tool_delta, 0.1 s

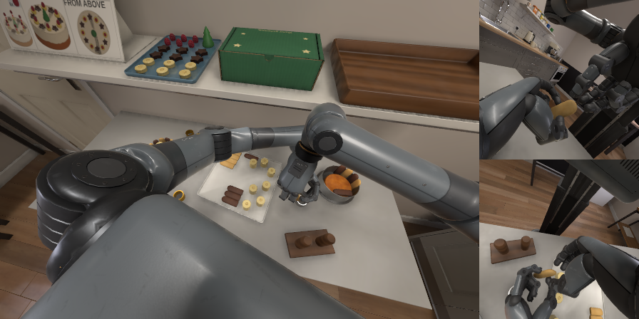R 169 447 197, 24 96 17, -65 29 -70, 27, tips 17 25 123, 25 68 125, 6 68 125, -13 40 66. L 184 507 190, -65 27 -71, -72 9 69, 10, tips 17 -27 107, 25 -64 109, 6 -44 70, -13 -41 63. Base. Head 30 56. Camera 660, 0 83 56, 100 0 0

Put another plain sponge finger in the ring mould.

R500501501499500497495t500503501i500497500m500496500r500500499 L500500500500500500498t500499499i500501499m500500500r500500500 B500500500
